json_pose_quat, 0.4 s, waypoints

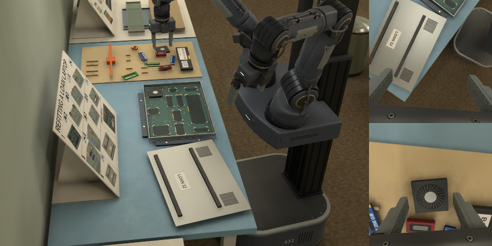R 384 -470 817, 0 0 -100, -100 -3 0, 65. L 359 411 1114, 11 -26 -96, -92 -39 0, 110. Base. Camera 866 1501 1907, -23 -76 -60, -96 28 1
{"right": {"position": [0.384, -0.470, 0.817], "rotation": [0.001, -0.717, 0.697, 0.000], "gripper": 0.065}, "left": {"position": [0.359, 0.411, 1.114], "rotation": [0.078, 0.824, -0.549, 0.121], "gripper": 0.110}, "base": [0.000, 0.000, 0.000]}

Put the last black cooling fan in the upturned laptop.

{"right": {"position": [0.384, -0.470, 0.801], "rotation": [0.001, -0.719, 0.695, 0.000]}, "left": {"position": [0.359, 0.412, 1.113], "rotation": [0.077, 0.826, -0.545, 0.121]}}
